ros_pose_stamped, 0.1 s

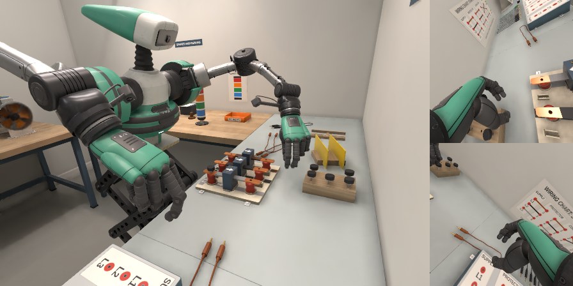R 457 -411 993, 0 1 -100, 99 16 0, 40, tips 15 19 124, 24 74 125, 6 74 126, -10 41 66, -22 39 60. L 576 26 901, -1 0 -100, -46 89 0, 32, tips 15 -24 124, 24 -71 125, 6 -70 125, -10 -40 66, -22 -39 59. Base. Camera 701 -630 1216, -47 81 -36, 88 48 -6
right_pose: {position: {x: 0.4573, y: -0.4111, z: 0.9931}, orientation: {x: -0.647, y: -0.763, z: -0.003, w: 0.002}}
right_gripper: {position: 0.0396}
right_thumb: {thumb_x: 0.0146, thumb_y: 0.0195, thumb_z: 0.1245}
right_index: {index_x: 0.0243, index_y: 0.0741, index_z: 0.1254}
right_middle: {middle_x: 0.0064, middle_y: 0.0741, middle_z: 0.1256}
right_ring: {ring_x: -0.0101, ring_y: 0.0406, ring_z: 0.0661}
right_little: {little_x: -0.0215, little_y: 0.0393, little_z: 0.0596}
left_pose: {position: {x: 0.5760, y: 0.0259, z: 0.9012}, orientation: {x: 0.235, y: -0.972, z: -0.001, w: 0.004}}
left_gripper: {position: 0.0316}
left_thumb: {thumb_x: 0.0154, thumb_y: -0.0239, thumb_z: 0.1238}
left_index: {index_x: 0.0240, index_y: -0.0706, index_z: 0.1253}
left_middle: {middle_x: 0.0062, middle_y: -0.0704, middle_z: 0.1249}
left_ring: {ring_x: -0.0101, ring_y: -0.0405, ring_z: 0.0658}
left_little: {little_x: -0.0217, little_y: -0.0394, little_z: 0.0591}
base: {forward: 0.0000, left: 0.0000, turn_left: 0.000}

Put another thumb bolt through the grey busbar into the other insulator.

right_pose: {position: {x: 0.4573, y: -0.4111, z: 0.9931}, orientation: {x: -0.647, y: -0.763, z: -0.004, w: 0.002}}
right_gripper: {position: 0.0400}
right_thumb: {thumb_x: 0.0145, thumb_y: 0.0196, thumb_z: 0.1245}
right_middle: {middle_x: 0.0063, middle_y: 0.0740, middle_z: 0.1256}
right_ring: {ring_x: -0.0101, ring_y: 0.0406, ring_z: 0.0662}
right_little: {little_x: -0.0214, little_y: 0.0387, little_z: 0.0595}
left_pose: {position: {x: 0.6237, y: 0.0395, z: 0.8994}, orientation: {x: 0.248, y: -0.969, z: 0.000, w: 0.002}}
left_gripper: {position: 0.0313}
left_thumb: {thumb_x: 0.0155, thumb_y: -0.0241, thumb_z: 0.1238}
left_index: {index_x: 0.0240, index_y: -0.0708, index_z: 0.1252}
left_middle: {middle_x: 0.0061, middle_y: -0.0703, middle_z: 0.1251}
left_ring: {ring_x: -0.0102, ring_y: -0.0405, ring_z: 0.0651}
left_little: {little_x: -0.0211, little_y: -0.0397, little_z: 0.0586}
base: {forward: -0.0001, left: -0.0001, turn_left: 0.000}
